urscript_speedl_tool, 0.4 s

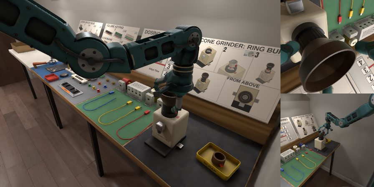R 119 319 545, -5 81 59, -7 -59 80, 100, tips 0 -58 152, 50 29 153, -51 29 153. Base. Camera 1355, 0 49 87, 100 1 0

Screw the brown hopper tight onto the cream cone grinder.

speedl(in_tool([0.001, 0.000, -0.002, 0.01, 0.56, -0.77]), a=5)
rq_move(82)
set_thumb([0.000, 0.000, 0.000])
set_index([0.000, 0.000, 0.000])
set_middle([0.000, 0.000, 0.000])
set_base([0.000, 0.000, 0.000])
